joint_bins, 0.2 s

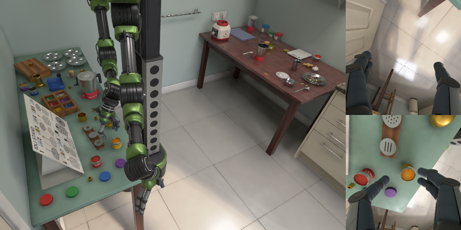R joints -78 31 63 -31 -69 -126, 262 373 108, -1 0 -100, -88 -48 1, 59, tips 0 -39 145, 12 37 146, -12 37 146. L joints 72 44 44 -28 -108 -47, 229 821 126, 6 13 -99, -89 -44 -11, 126, tips 0 75 145, 12 -74 147, -12 -74 147. Torso joints 726. Base. Camera 446 1270 1012, -40 -64 -66, -87 49 6

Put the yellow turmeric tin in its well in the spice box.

125 129 125 135 138 114 120 128 128 128 128 128 128 128 128 128 128 128 128 128 128 128 255 128 128 128 128 128 128 128 128 128 128 128 128 128
